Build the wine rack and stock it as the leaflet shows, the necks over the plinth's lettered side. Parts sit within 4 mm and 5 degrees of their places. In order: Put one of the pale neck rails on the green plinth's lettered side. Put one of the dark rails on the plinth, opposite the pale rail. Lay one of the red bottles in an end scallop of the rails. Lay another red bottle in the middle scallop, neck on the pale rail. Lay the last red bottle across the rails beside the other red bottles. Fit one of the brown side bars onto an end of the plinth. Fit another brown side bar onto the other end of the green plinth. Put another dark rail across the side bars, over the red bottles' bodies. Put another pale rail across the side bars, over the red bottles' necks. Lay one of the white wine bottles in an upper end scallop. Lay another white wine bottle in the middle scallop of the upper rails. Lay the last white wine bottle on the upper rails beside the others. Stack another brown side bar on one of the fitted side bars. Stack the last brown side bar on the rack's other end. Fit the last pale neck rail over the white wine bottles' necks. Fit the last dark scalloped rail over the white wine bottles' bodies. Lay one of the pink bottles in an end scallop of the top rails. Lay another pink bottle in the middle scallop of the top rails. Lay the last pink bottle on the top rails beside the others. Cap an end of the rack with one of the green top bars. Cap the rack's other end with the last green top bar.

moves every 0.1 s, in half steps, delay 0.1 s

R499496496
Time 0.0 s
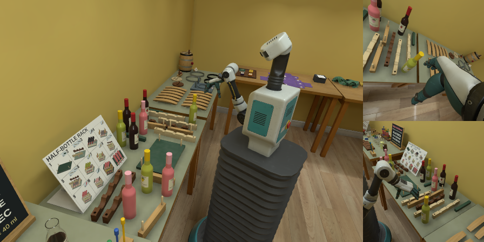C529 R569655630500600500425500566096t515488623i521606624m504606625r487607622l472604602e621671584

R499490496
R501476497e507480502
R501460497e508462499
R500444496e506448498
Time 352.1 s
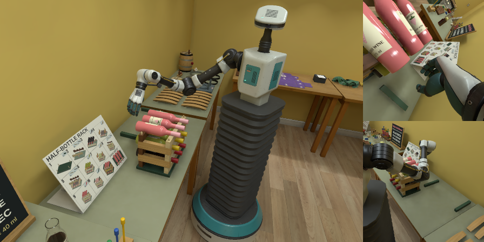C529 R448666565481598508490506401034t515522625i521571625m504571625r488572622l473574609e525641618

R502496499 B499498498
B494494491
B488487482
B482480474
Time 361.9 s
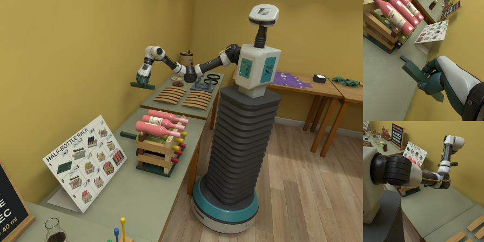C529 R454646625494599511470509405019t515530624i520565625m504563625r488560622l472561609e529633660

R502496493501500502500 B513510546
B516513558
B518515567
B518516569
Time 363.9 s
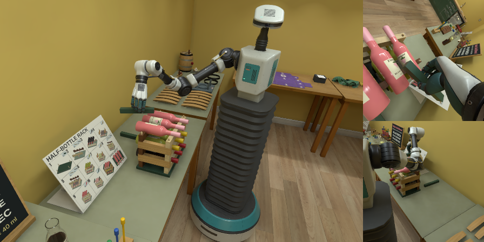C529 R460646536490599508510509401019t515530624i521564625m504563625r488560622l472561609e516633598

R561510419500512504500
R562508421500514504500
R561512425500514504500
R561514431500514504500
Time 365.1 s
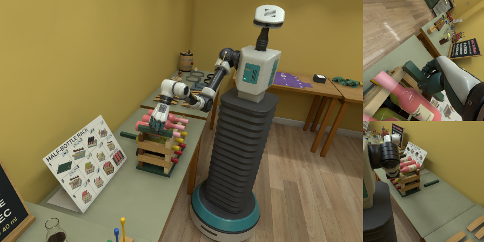C529 R487658503483598509483506402019t515530624i521564625m504563625r488560622l472561609e547647570

R503502501502502499500
R504508499
R504508499
R502504499
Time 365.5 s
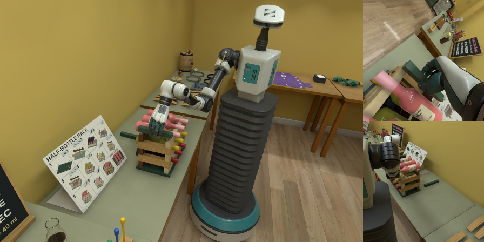C529 R487660503484598510482507402019t515530624i521564625m504563625r488560622l472561609e547647570

R503504501
R503504501
R503504501
R504504500
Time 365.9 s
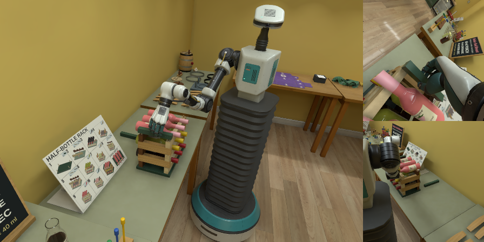C529 R487662503484598510482507402019t515530624i521564625m504563625r488560622l472561609e547647571

R504502500
hold
hold
R503500501
R503506501
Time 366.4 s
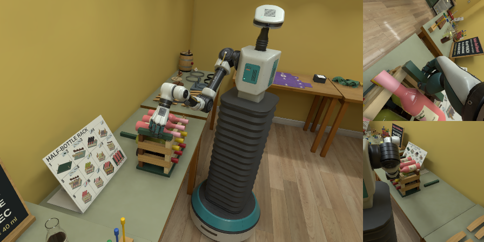C529 R487663503484598510482507402019t515530624i521564625m504563625r488560622l472561609e548648571

R504506500
R504502499t501518495i500487496m500496499r500496498
Rt500506499i500496499m500499500r500499499
R503498501t500499500i500501500m500501500r500501500l500501500
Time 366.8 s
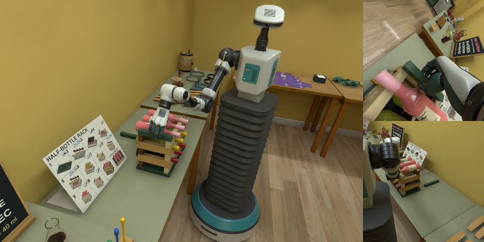C529 R487664503484598510482507402019t515530624i521564625m504563625r488560622l472561609e548648571

Rt500497500i500503500m500503500r500504500l500504500
Rt500496500i500505500m500505500r500505500l500506500
Rt500494500i500506500m500506500r500510500l500509500
Rt500496500i500503500r500507500l500508500
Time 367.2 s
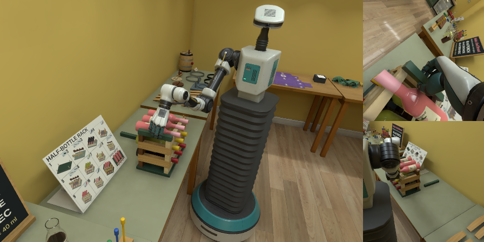C529 R487664503484598510482507402024t515527625i521567625m504565625r488563622l472563609e548648571

Rt500498500l500506500
R504490500i500499500
R504466500
R500442504t500499500i500501500m500501500r500501500l500501500
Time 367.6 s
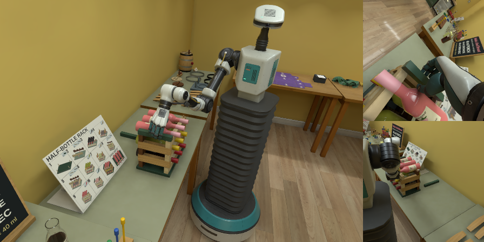C529 R487664503484598510482507402032t515523624i521571625m504570625r488571622l472572609e548648571

R483436522499500498500i500501500
R463444544500498496500
R445460568
R437478580501500497500
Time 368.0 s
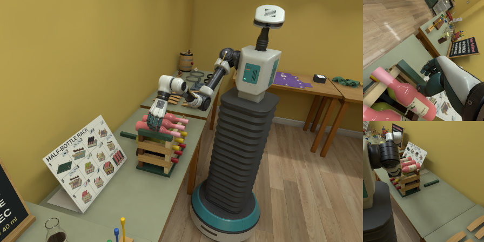C529 R483653507485598510483507402034t514523624i521571625m504571625r487572622l472573609e541644572

R433488588504500499500
R436492589504500499500
R438498588504502499500
R439508588
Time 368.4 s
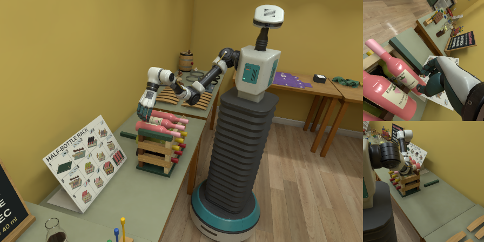C529 R468650525486598511484509402034t514523624i521571625m504571625r487572622l472573609e527642587

R442522589503502501500
R446536587504502500500
R454550582
R462562579504500499500
